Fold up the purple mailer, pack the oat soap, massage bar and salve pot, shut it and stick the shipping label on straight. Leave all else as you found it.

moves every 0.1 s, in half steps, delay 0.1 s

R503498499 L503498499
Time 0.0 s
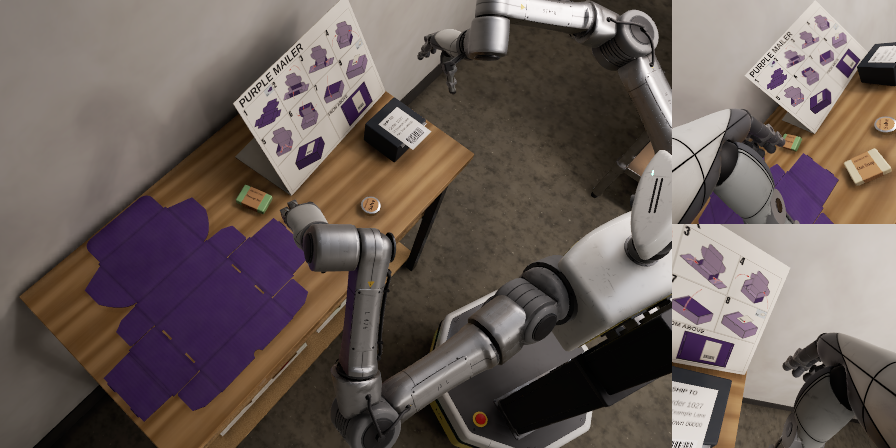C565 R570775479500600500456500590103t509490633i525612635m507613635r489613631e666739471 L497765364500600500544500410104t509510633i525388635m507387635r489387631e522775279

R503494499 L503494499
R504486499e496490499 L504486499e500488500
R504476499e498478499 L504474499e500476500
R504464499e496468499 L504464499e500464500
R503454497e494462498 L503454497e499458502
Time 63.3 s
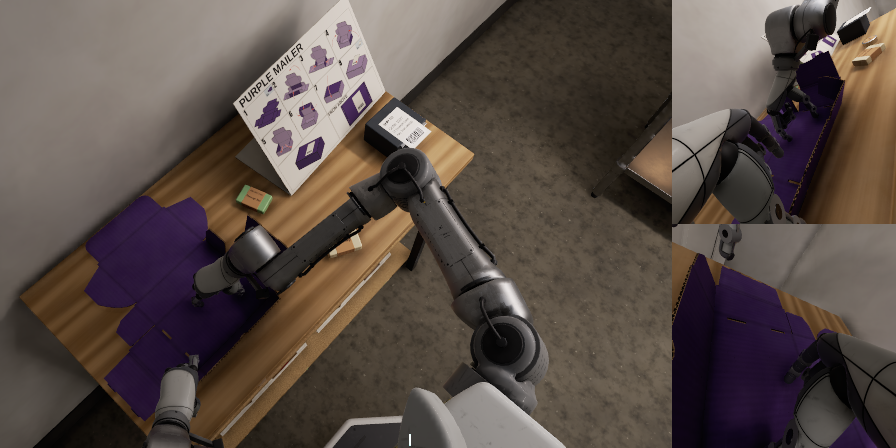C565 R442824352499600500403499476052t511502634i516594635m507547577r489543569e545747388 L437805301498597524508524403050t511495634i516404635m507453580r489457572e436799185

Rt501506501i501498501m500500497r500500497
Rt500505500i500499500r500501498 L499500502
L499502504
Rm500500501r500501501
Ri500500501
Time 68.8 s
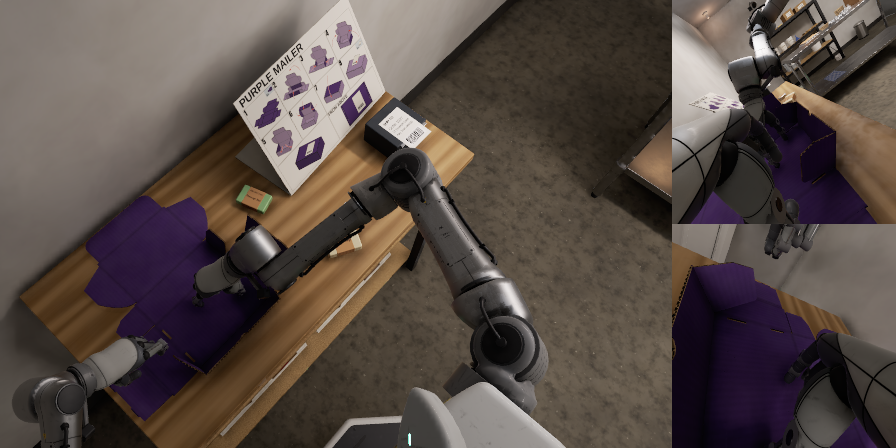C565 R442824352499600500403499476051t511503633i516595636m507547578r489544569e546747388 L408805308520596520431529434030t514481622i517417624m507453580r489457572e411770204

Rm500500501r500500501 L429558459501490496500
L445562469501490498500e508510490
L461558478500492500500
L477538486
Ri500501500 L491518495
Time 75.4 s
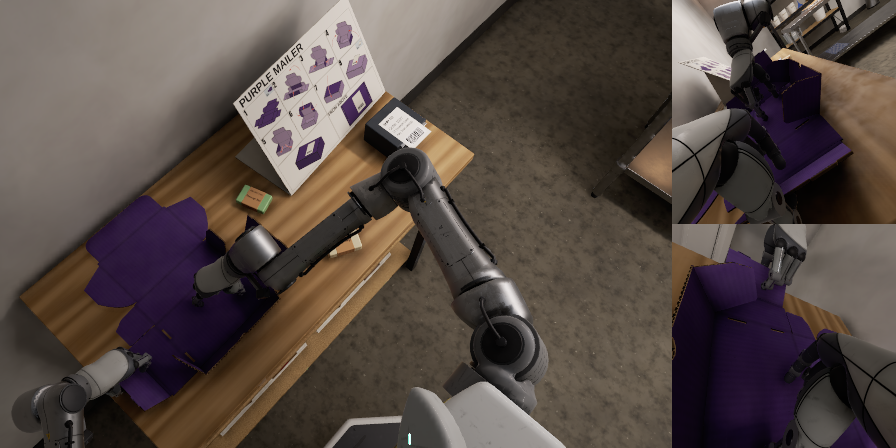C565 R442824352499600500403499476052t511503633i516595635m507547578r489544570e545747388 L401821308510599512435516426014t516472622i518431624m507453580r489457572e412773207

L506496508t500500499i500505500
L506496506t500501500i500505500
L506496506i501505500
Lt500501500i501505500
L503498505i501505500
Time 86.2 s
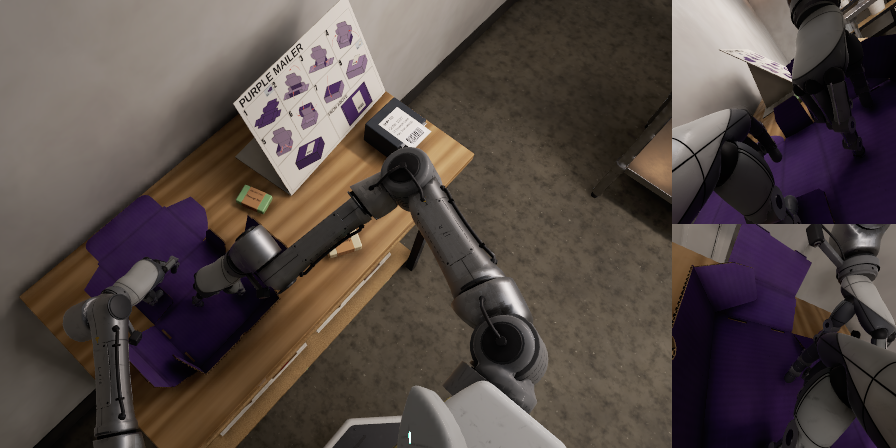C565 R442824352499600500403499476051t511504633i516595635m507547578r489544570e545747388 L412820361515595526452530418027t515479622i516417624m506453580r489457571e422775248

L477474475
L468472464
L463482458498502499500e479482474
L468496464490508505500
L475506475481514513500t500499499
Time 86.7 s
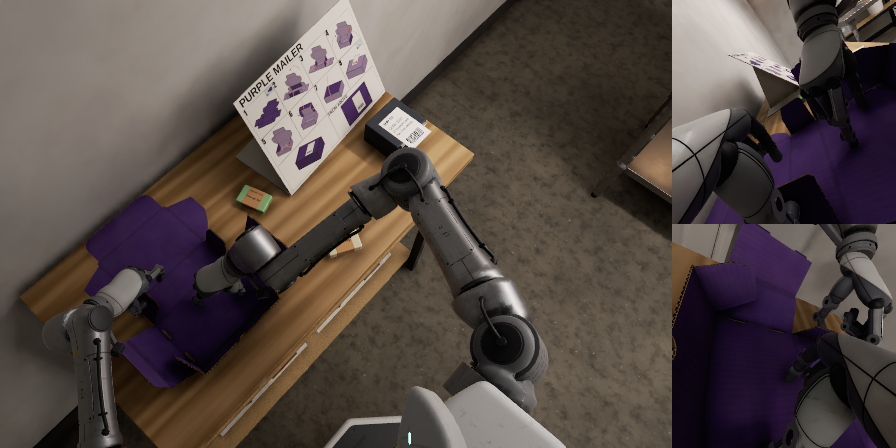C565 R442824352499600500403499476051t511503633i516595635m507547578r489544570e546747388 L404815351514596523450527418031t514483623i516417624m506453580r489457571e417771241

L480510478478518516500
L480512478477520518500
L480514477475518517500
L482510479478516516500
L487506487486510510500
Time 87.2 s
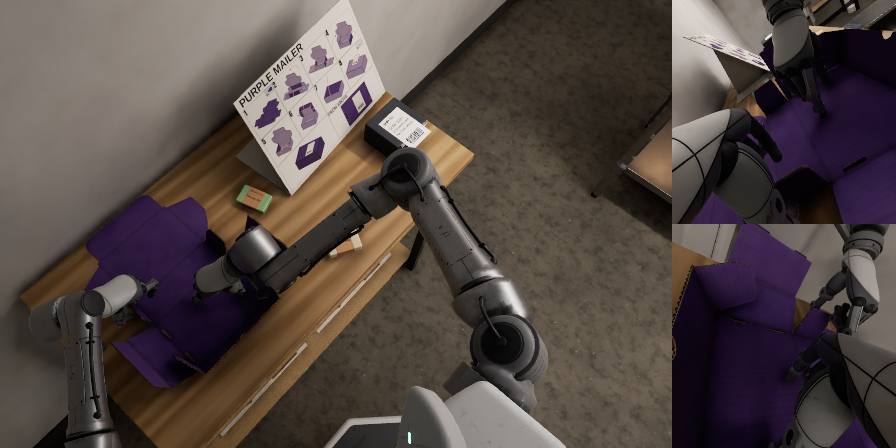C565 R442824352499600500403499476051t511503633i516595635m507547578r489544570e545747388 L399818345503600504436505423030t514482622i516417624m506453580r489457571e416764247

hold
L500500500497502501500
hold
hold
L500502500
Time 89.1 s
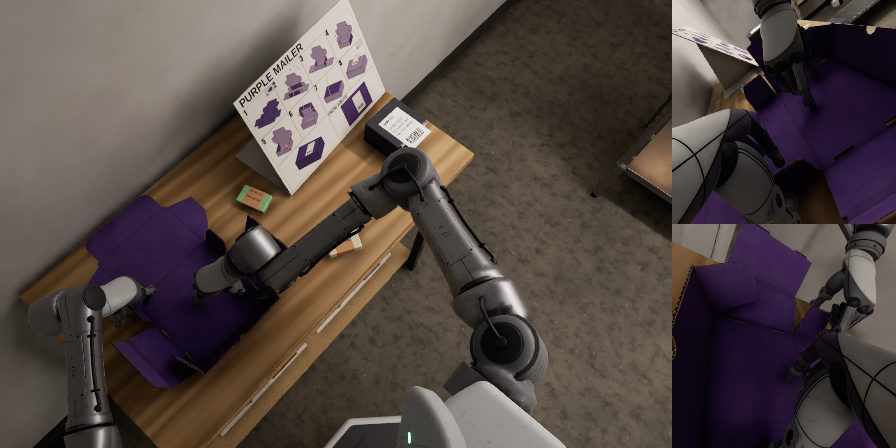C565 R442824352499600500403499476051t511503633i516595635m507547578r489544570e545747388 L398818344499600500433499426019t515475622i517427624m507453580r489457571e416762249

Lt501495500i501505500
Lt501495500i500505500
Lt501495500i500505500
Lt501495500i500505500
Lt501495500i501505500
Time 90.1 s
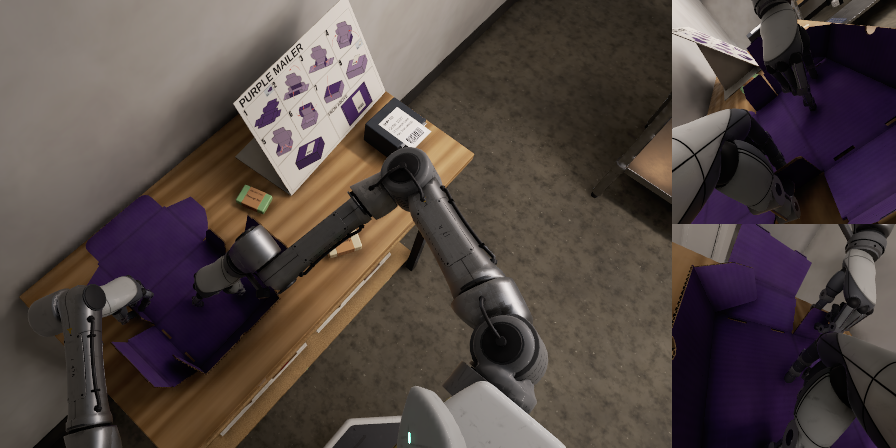C565 R442824352499600500403499476051t511503633i516595635m507547578r489544570e545747388 L398818343499600500433499426000t518460622i520442624m507453580r489457571e416762249

Lt501490496i502509495m500500497r500500497
Lt501484492i503515490
Lt501482491i503516489m500500496r500500497
Lt502481492i502517490m500500497r500500497
L499498502t502481492m500500497r500500497
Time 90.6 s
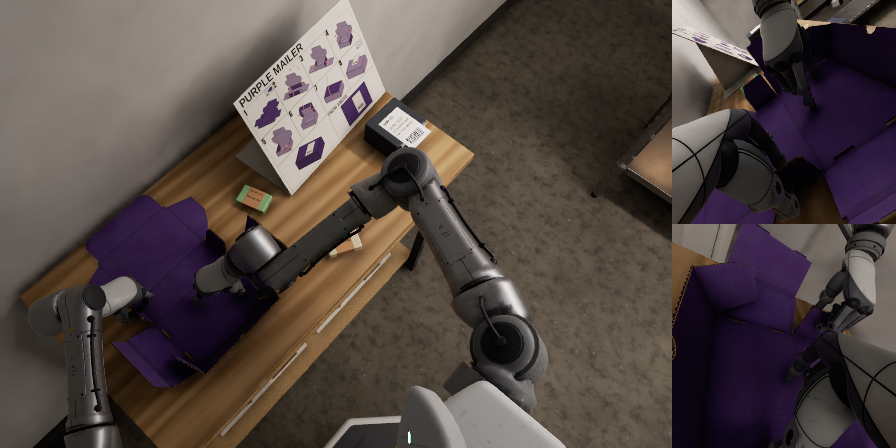C565 R442824352499600500403499476051t511503633i516595635m507547578r489544570e545747388 L398818344499600500433499426000t518459621i521445623m507452577r489457568e416762249

L499498504t502481492i503516490m500500497r500500497
L498498506t502481492m500500497r500499497
L496496507t502481491m500500497r500499497
L496496507t502481492m500500497r500499497
L501492503502498501500t502480491m500500497
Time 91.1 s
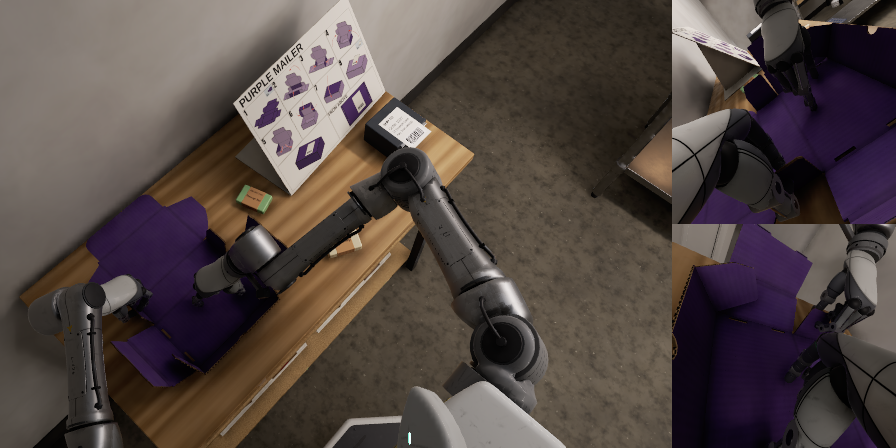C565 R442824352499600500403499476051t511504633i515596635m507547578r489544570e545747388 L397818344500600499433499426000t518459622i520445623m507451574r489456563e416762251

L508486496505498504500t502480491m500500497r500499498
L515482488506500506500t502480491m500500497
L519480481508500509500t502481491r500498499
L527480477509500510500t502481491m500501498
L530484472509500510500t502481491m500501498
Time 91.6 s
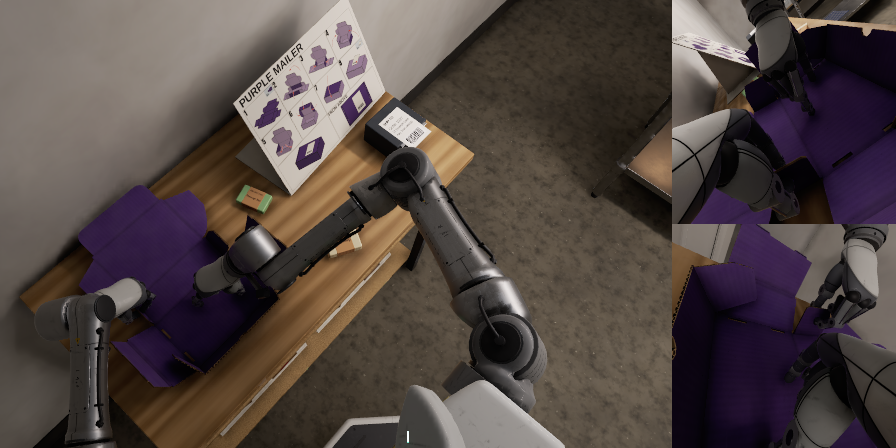C565 R442824352499600499403499476051t511503633i516595635m507547578r489544570e546747388 L400816342493600505433499425000t518459623i520445623m507450570r489454560e414764243

L533488471509500510500t502481490
L535494472509500510500t502481490e493512445
L535502472509500510500t502481490
L535508472509502510500t502482491
L534514474509502510500t502482491
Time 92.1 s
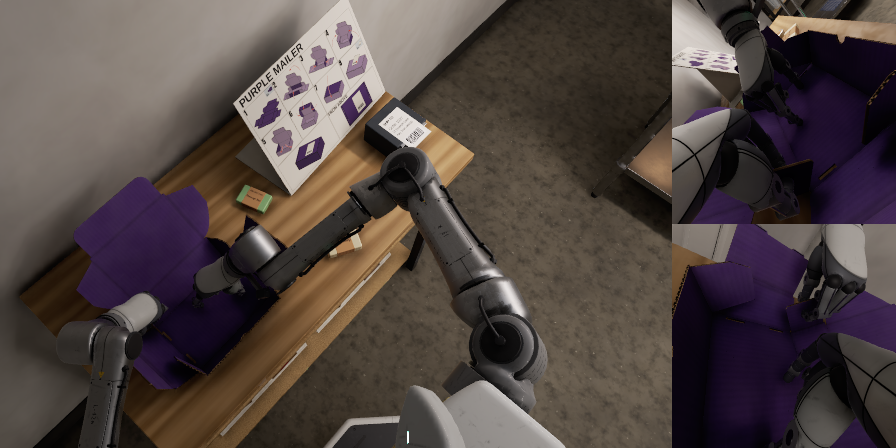C565 R442824352499600499403499475051t511503633i517595635m507547578r489544570e545747388 L408815334482597515433499425000t518458622i520445623m507451568r489453560e412770224

L531518477509500510500t502482491
L529522478508500509500t502482491
L525524481508502509500t502482491
L520522486506502506500t502482491
Lt502482491
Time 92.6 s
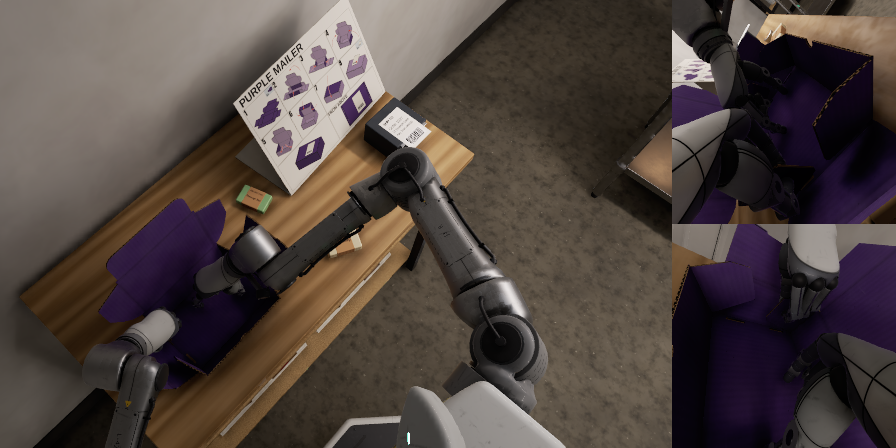C565 R442824352499600499403499475051t511503633i517595635m507547578r489544570e545747388 L413818330474594523433500426000t518458622i520445623m507451568r489453560e413775216

Lt502481491
Lt502481491
Lt502481491
L505508497t501481491
L508510494t501481491
R514518503500508500500 L511510493t501481491
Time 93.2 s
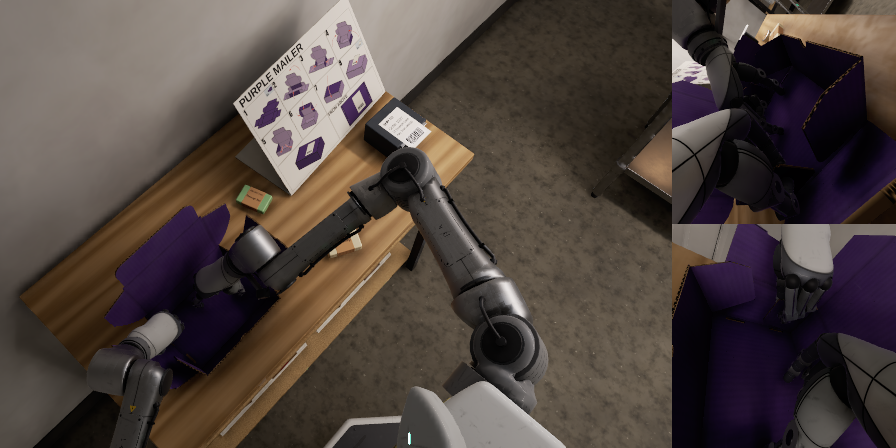C565 R442824352499600499403499475051t511503633i517595635m507547578r489544570e545747388 L414819330473593524433500426000t518458622i520445623m507451567r489453560e414776214

R527492503501518504500 Lt501481491
R539462498499526508500 Lt501481491
R546432496500532513500t500499501i500501500m500500502r500499502 Lt501481491
R548418495500534513500t500499500i500501500 Lt501481491
R546418496500534513500t500499500e549496510 Lt501481491
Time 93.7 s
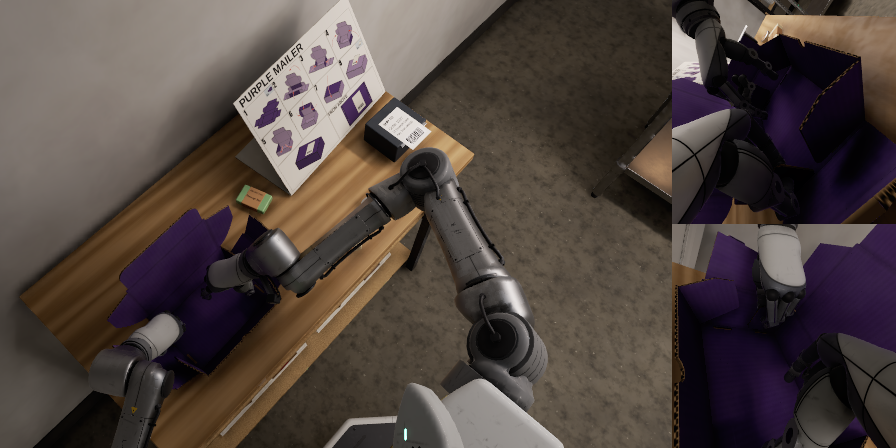C565 R450812352492600500400492498050t511506634i516596636m507547580r489543571e559752390 L415819329473593524433500426000t518458622i520445623m507450567r489453560e414777213

R546424501500534513500 Lt501481491
R548432508500534513500 Lt501481491
R555440519500534513500 Lt501481491
R558448528501534511500 Lt501481491
R560458535501532511500 Lt501481491
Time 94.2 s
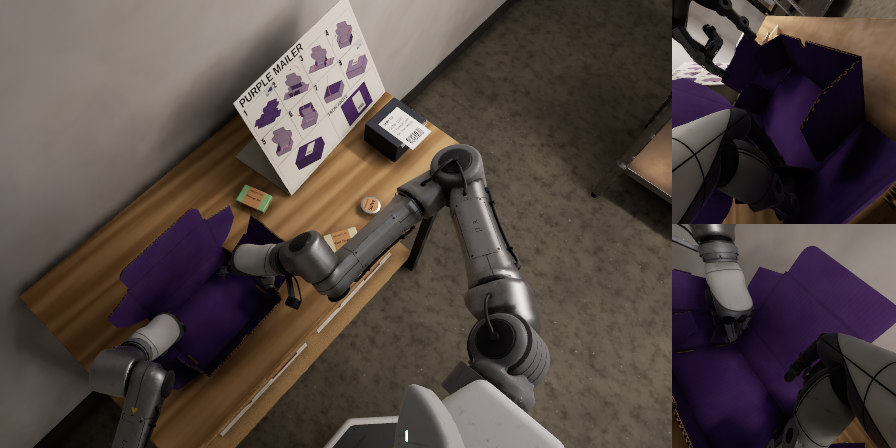C565 R462796355481598504405481526050t511505634i516597636m507547580r489543572e571751392 L415819329473593524433500426000t518458622i520445623m507450567r489453560e414777213

R561468539501532511500e561492501 Lt501481491
R561482544501534511500 Lt501481491
R561496550500534513500 Lt501481491
R558506553500534513500 Lt501481491
R556508553501534511500 Lt501481491
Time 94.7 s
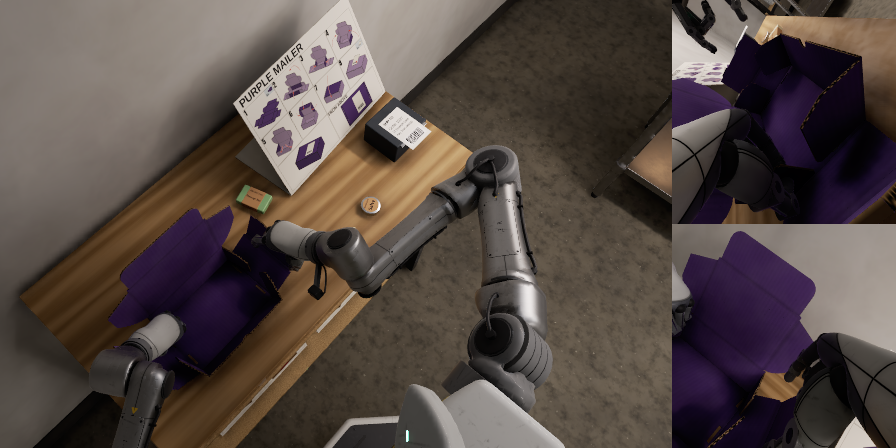C565 R477791367472596510420471553050t511505634i516597636m507547580r489543572e588751391 L415819329473593524433500426000t518458622i520445623m507450567r489453560e414777213

R543508540499526508500e541504491 Lt501481491
R521504520 Lt501481491
Lt501481491
R501500498 Lt501481491
Lt501481491
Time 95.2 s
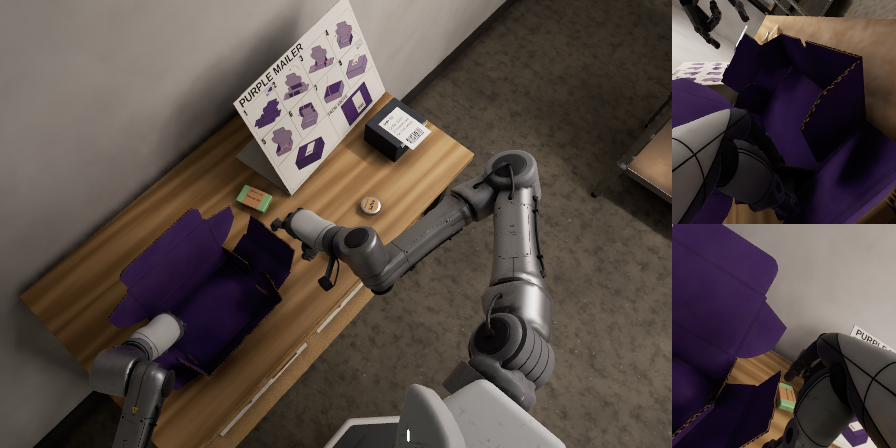C565 R484792374469594514430468564050t511505634i516597636m507547580r489543572e597752389 L415819329473593524433500426000t518458622i520445623m507450567r489453560e414777213

Lt501481491
Lt501481491
R503498499 Lt501481491
Lt501481491
Lt501481491
Lt501481491
Lt501481491
R504504499t499498500i500502500 Lt501481491
R517526506497500503500t499494500i500506500 Lt501481491
R528550511494502506500t498491500i500509500 Lt501481491
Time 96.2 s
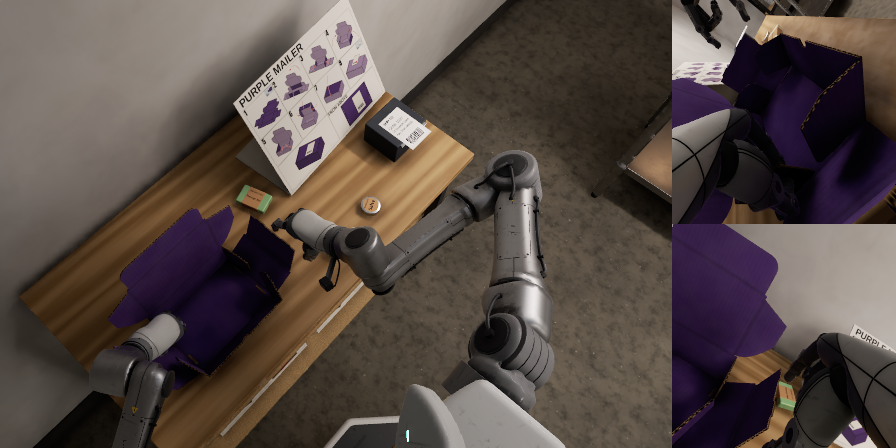C565 R484793374469594514430468564051t511505634i516598636m507547580r489543572e598752389 L415819329473593524433500426000t518458622i520445623m507450567r489453560e414777213

R524562510493502508500t498490500i500510500 Lt501481491
R512564502491500508500t498490499i500510498 Lt501481491
R500558494491500508500e510536484 Lt500481491
R491542484494500506500 Lt500481491
R467506459496500505500 Lt500481491
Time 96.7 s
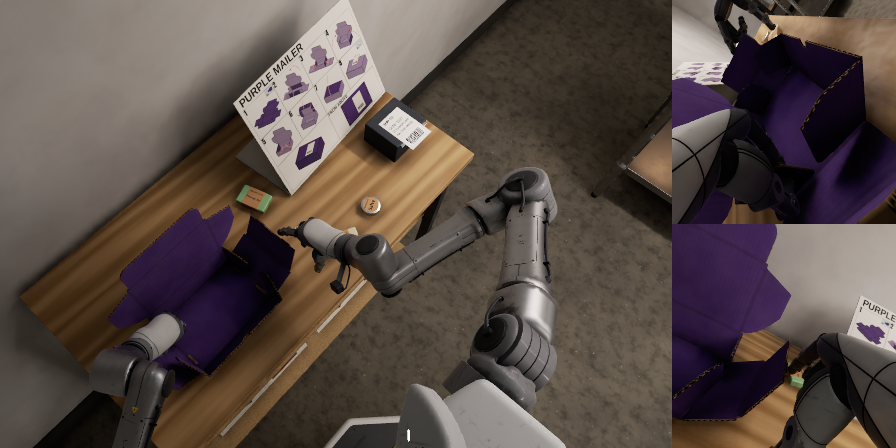C565 R488808375463593507433468567072t509491633i516612634m507547580r489543572e607760384 L415819329473593524433500426000t518458622i520445623m507450567r489453560e414777213

R445474433496500505500 Lt500481491
R435472423488500511500i501500501e423548497 Lt500481491
R440488427482500515500e438550490 Lt500481491
R457506447485500512500 Lt500481491
R474516466i501498501 Lt500481491
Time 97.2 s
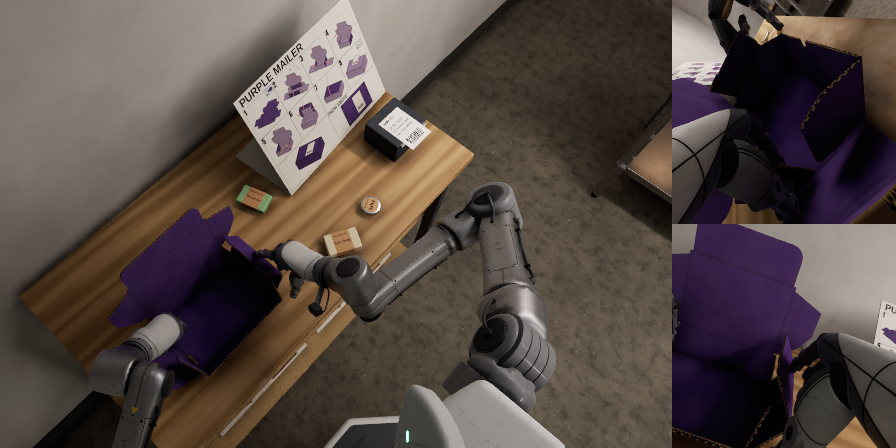C565 R473806358455589498436469570074t509490633i516614634m507547580r489543572e590775382 L415819329473593524433500426000t518458622i520445623m507450567r489453560e414777213

R486520480 Lt500481491
R490520486 Lt500481491
R494518492i500496501 Lt500481491
R497520497i499494502 Lt500481491
R498514499 Lt500481491
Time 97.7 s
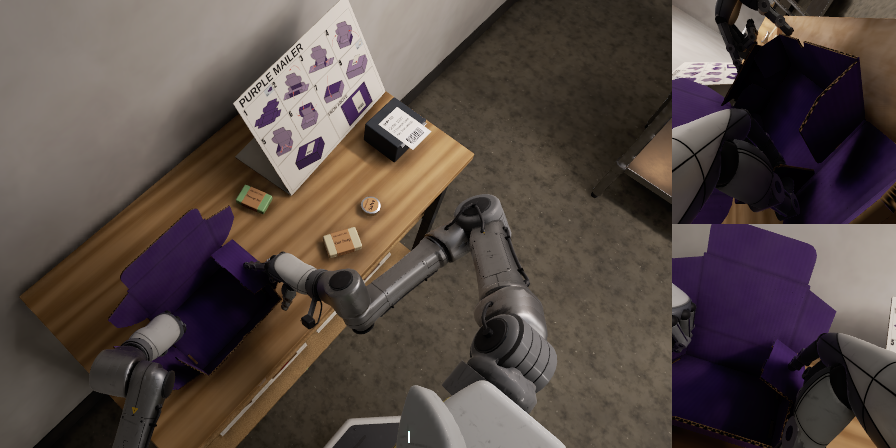C565 R470809354453588498436468570075t509490633i517616633m507547580r489543572e588779379 L415819329473593524433500426000t518458622i520445623m507450567r489453560e414777214

Ri499493502 Lt500481491
Ri499493502 Lt500481491
Ri499493502 L501508498t500481491
Ri499492502 Lt500481491
Lt500481491
Rt501506501i499488503 Lt500481491
R500506500t501510501i499486502 Lt500481491
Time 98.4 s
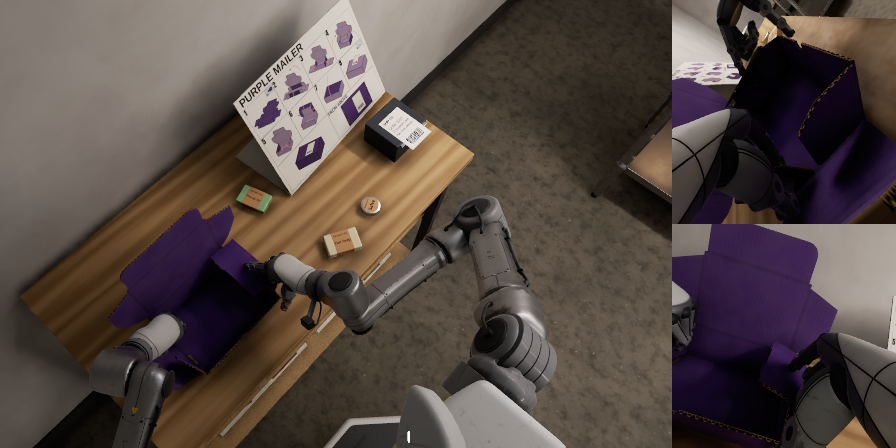C565 R470810354453588498436467570074t509490633i517614633m507547580r489543572e588780379 L415819329473593524433500426000t518458622i520445623m507450567r489453560e414777213

R499506502t502512501i499483502 Lt500481491
R499508504t502511500i500481502 Lt500481491
R499508502t502510498i500480500 Lt500481491
R497508501t500506501i500485504m500500499r500500499 Lt500481491
R497510503t500520501i500471504m500500497r500500497 Lt500481491
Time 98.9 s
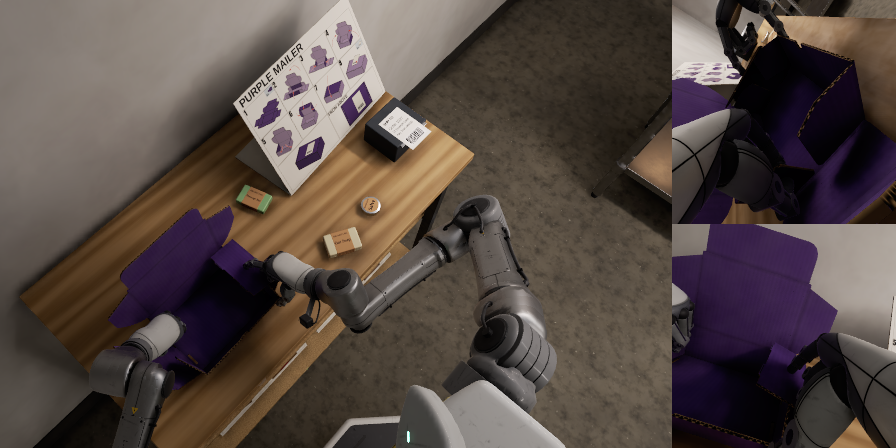C565 R469810355453588498436467570058t511504633i517609633m507547580r489543572e587780379 L415819329473593524433500426000t518458622i520445623m507450567r489453560e414777213

R497510503t501532499i501459501 Lt500481491
R496514505t501535497i501457499m500500497r500500497 Lt500481491
R496514505t501530494i502459494m500500497r500500497 Lt500481491
R498516506t500523494i502467493m500500497r500500497 Lt500481491
R498518506t501521494i502469493m500500497r500500497 Lt500481491
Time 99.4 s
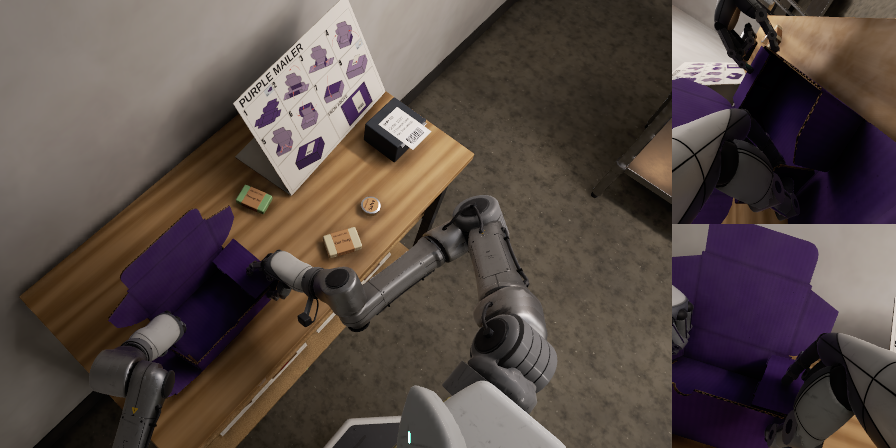C565 R468810356452588499436466569029t514522635i518589637m507547576r489543567e587780379 L415819329473593524433500426000t518458622i520445623m507450567r489453560e414777214

R496518505t500518495i501473495m500500497r500501497 Lt500481491
R496520507t499511497i500482497m500500497r500501497 Lt500481491
R496522507t499506498i499488498m500500497r500501497 Lt500481491
R498524506t498500499i498495499m500500497r500501498 Lt500481491
R498526506t498495500i498502500r500502499 Lt500481491
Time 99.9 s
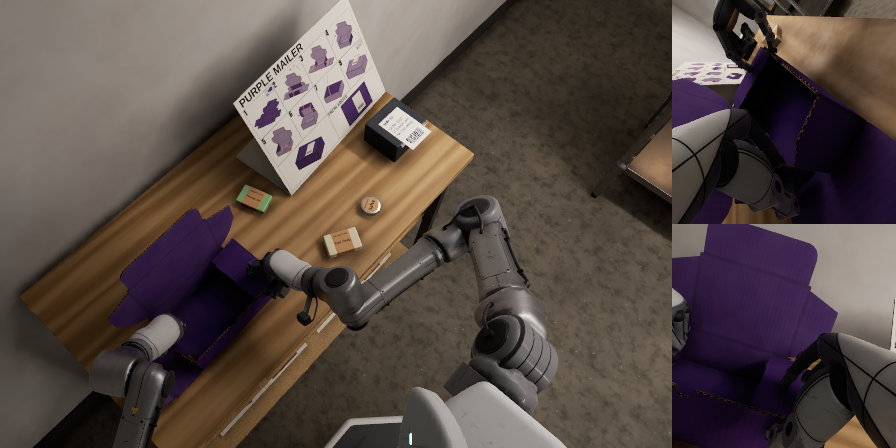C565 R467809357452587499437466569027t514522633i519583635m507548571r489544563e586780379 L415819329473593524433500426000t518458622i520445623m507450567r489453560e414777214

Rt498494500i498504500m500500501r500501502 Lt500481491
Rt498495500i498503500m500500503r500500503 Lt500481491
Rt499498499i498502500 Lt500481491
Rt499502499i498500500 Lt500481491
Rt499501500i498501501m500500501 Lt500490496i502508495m500500501
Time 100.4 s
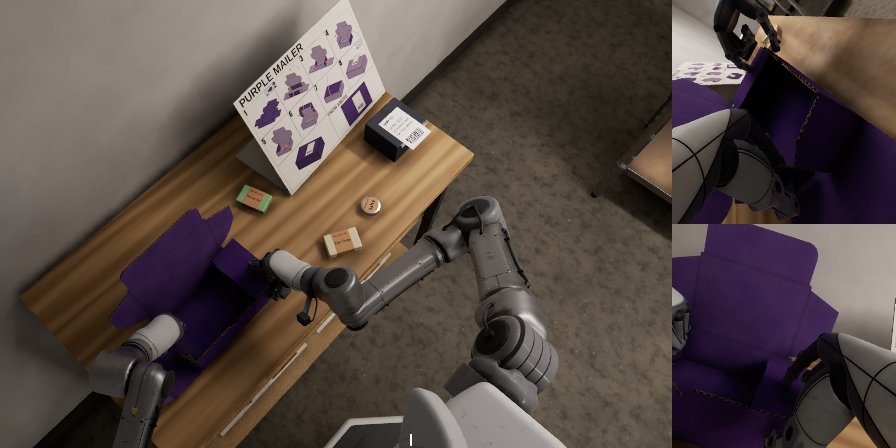C565 R467810357451587499436466569033t513516633i519584634m507547572r489545565e586780379 L415819329473593524433500426000t518458622i520445623m507450567r489453560e414777214

Rt499497500i498505501m500500503r500499503 Lt500499500i500501500
R501524504t499492501i498509502m500500506r500499505 Lt500501500i500499500
Rt499491501i498511502m500500506r500499506 Lt500501500
Ri497511501m500500505 Li500499500
Ri497509501 Lt500501500i500499500
Ri496504500 Lt499504500i499494500m500501502r500501501
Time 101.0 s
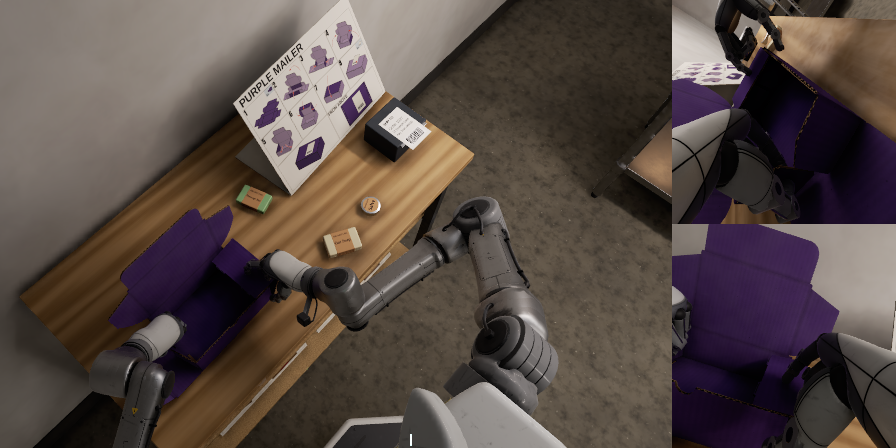C565 R467810356452588499436466569046t512508634i519594635m507547579r489544571e586781379 L415819329474594524433500426000t518461623i520443624m507450566r489453560e414777214

Lt498509500i498489500m500502508r500502505
Ri496497500 Lt498512499i498487500m500504510r500501506
Ri496495500 Lt498512500i498487500m500502510r500501506
Ri496494500 Lt498511500i498489500m500502509r500501506
Ri496493500 Lt498510502i499489500m500499505
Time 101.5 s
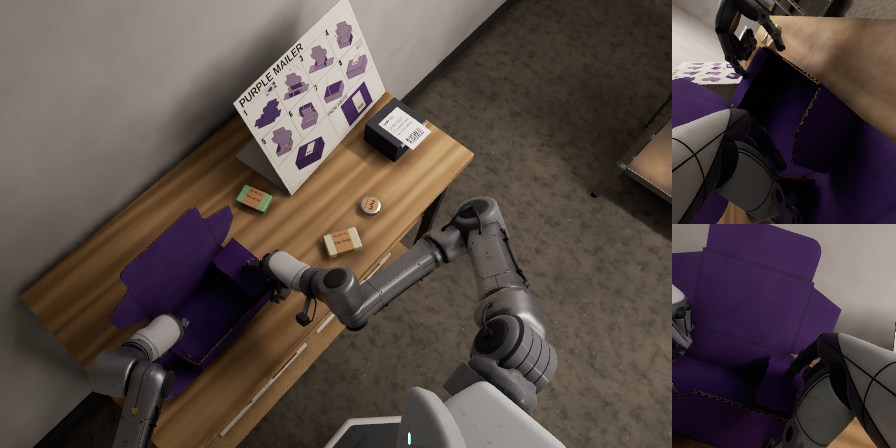C565 R467811356452588498436466569050t512507634i517600635m507547581r489544571e586781379 L415820329474594523433500426015t516473622i518430624m507454576r489455566e414777214

Ri496492500 Lt499508502i499491500r500501504
Ri496491501 Lt499504501m500499500
Ri496490501 Lt500500499r500501503
Ri496489501
Ri497488500 L509498492497498497500r500500501
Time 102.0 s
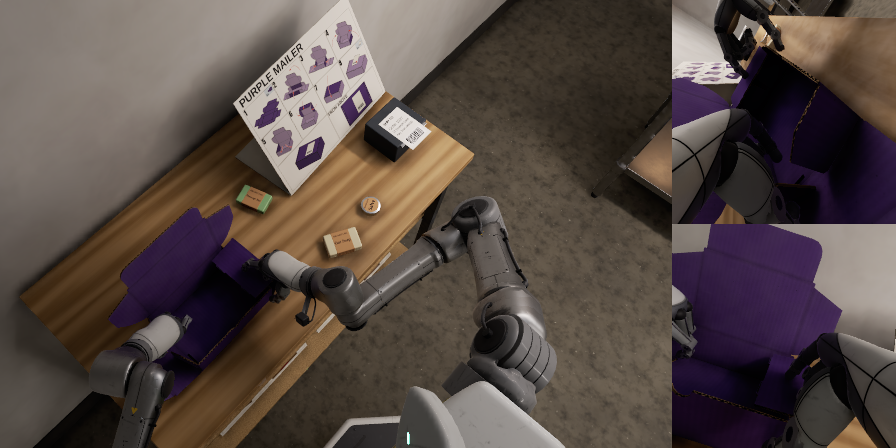C565 R466811357452588498436466569050t512507634i516600635m507547581r489544571e586780379 L415820329474594523433500426031t514482623i516417624m507453580r489457572e414777214

R503516505i498487500 L522492480494498494500r500500499
R503518505i499486500 L529488470492498491500
Ri499486500 L532486468491498490500r500500499
Ri499485500 L535490472491498490500
L541494480491498489500
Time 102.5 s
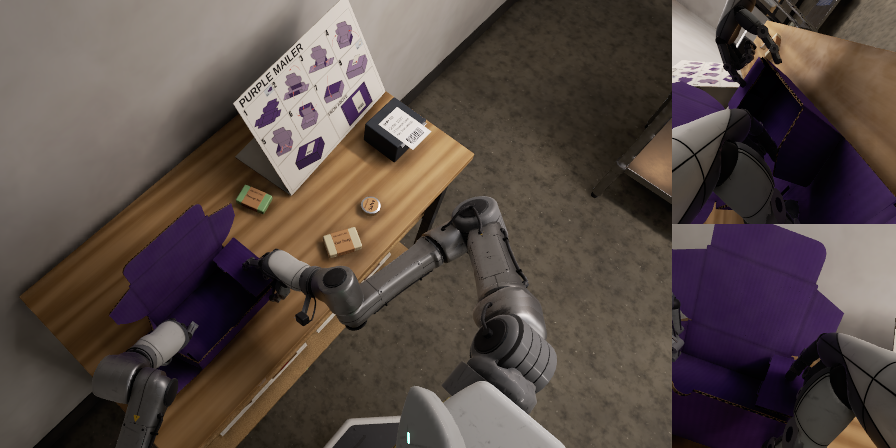C565 R466811357452588499436466569049t512507634i515598635m507547581r489544571e586781379 L421818322479596517434499425030t514481623i516417624m507453580r489457572e414776210

Ri499484500 L538496494492498491500
Ri499483500 L532496511
Ri500482500 L526498522
L520500522
Ri500481500 L514498515
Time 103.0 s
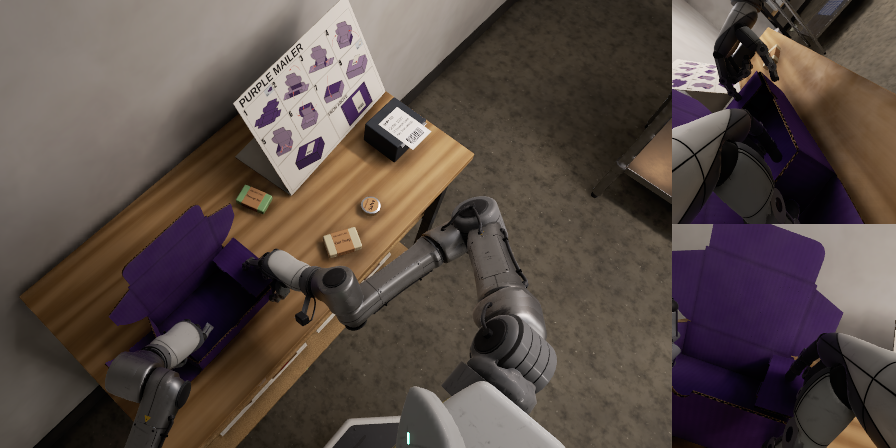C565 R466811357452588499436466569049t512507634i516598635m507547581r489544571e586781379 L430817322484598513435500424030t514482623i516417624m507453580r489457571e414777212

L509494510
Ri499480500 L503482503
L496462501
Ri499479500 L490446499499500496500
Ri499479499 L487440494495498490500
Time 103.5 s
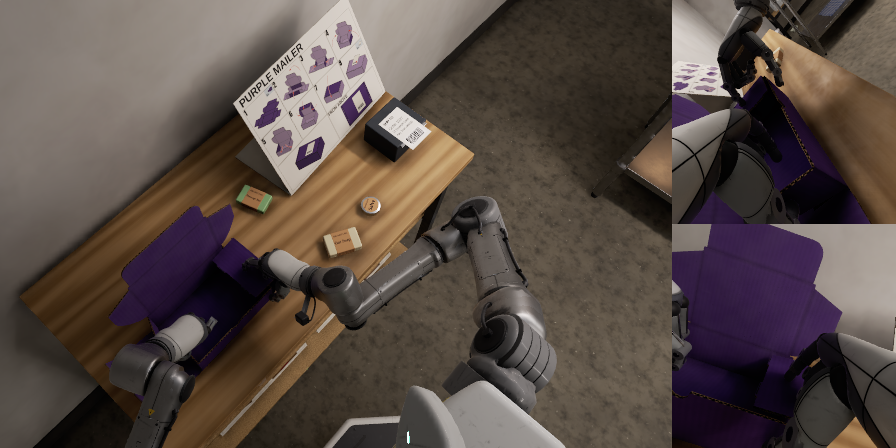C565 R466811357452588499436466569048t512507634i516597635m507547581r489544571e586781379 L431813325484598513435500424030t514482623i516417624m507453580r489457571e414775215

Ri499478499 L471442486492498485500
L444448473492498480500
Ri499478499 L427456461492498478500
R506520500i499477499 L422466448492496480500
L425476441494498485500
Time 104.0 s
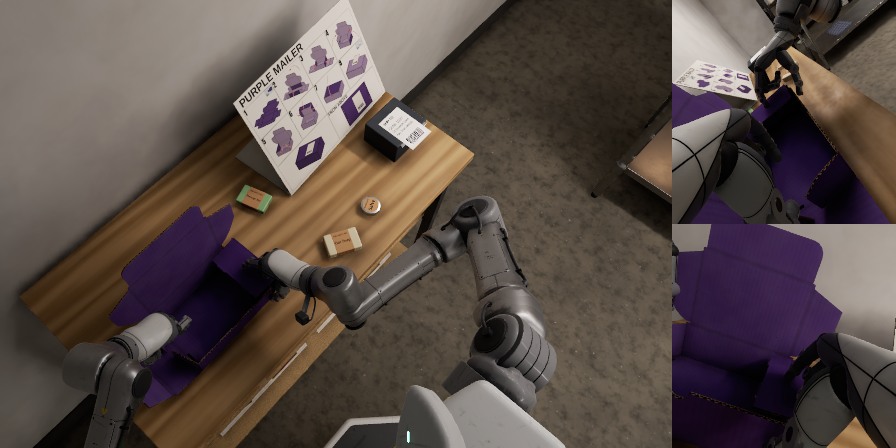C565 R466811357452587499436465569048t512507634i516597635m507547581r489544571e586781379 L418799317499600507437505422030t514482623i516417624m507453580r489457571e408763210

Ri499476499 L429486434496500492500
L435496430
L439500431
Ri500475498 L455500447
Ri500474498 L479500474
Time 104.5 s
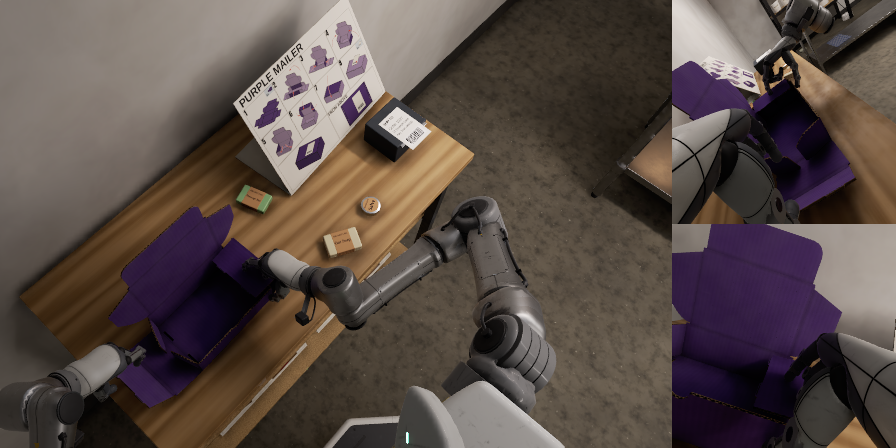C565 R466811357452587499436465569048t512507634i516597635m507547581r489544571e586781379 L401796300504600506438507422030t514482623i516417624m507453580r489457571e407758197

hold
Ri500474498
Ri500473498
hold
hold
